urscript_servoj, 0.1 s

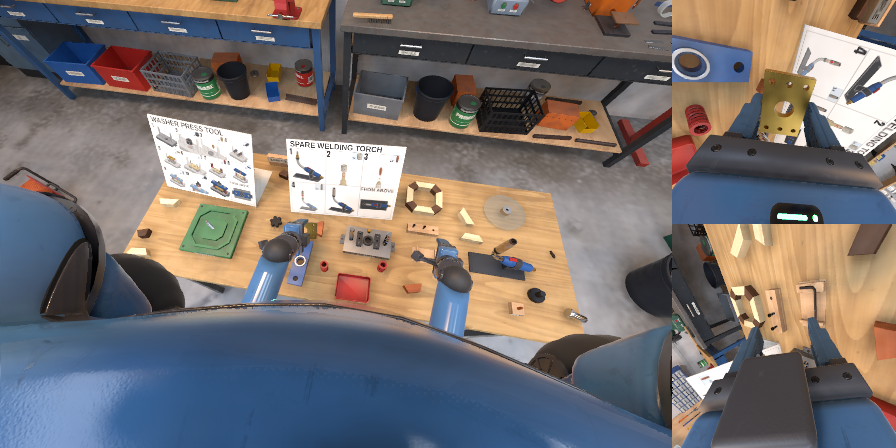R joints 11 -24 116 0 -51 80, 422 -283 136, 63 -12 -77, -77 -3 -63, 65. L joints -6 -25 116 0 -51 -80, 423 178 138, 64 -6 -76, 77 9 64, 58. Torso joints 838. Base. Camera 92 8 923, 43 7 -90, 17 -99 0
servoj([0.1944, -0.4195, 2.0169, 0.0065, -0.8973, 1.3909]) # right
rq_move(79) # right
servoj([-0.1076, -0.4319, 2.0284, -0.0057, -0.8955, -1.3958]) # left
rq_move(98) # left
set_torso([0.838])
set_base([0.000, 0.000, 0.0000])

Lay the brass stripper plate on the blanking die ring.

servoj([0.1843, -0.4218, 2.0201, -0.0039, -0.8973, 1.4036]) # right
servoj([-0.0967, -0.4352, 2.0311, 0.0055, -0.8921, -1.4096]) # left
rq_move(125) # left
set_base([0.000, -0.032, 0.0017])
